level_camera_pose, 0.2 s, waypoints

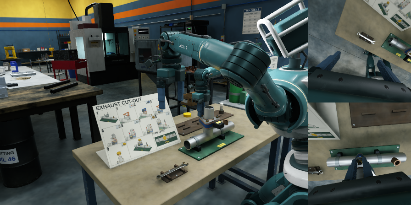R 238 401 1120, 1 100 0, 68 0 73, 18. L 55 219 751, 0 100 0, 60 0 80, 110. Base. Camera 554, -1 28 96, 100 4 0
R560600530501600500568500573018 L514555438500600500560500580110 B500500500

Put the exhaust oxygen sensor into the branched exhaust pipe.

R560598530
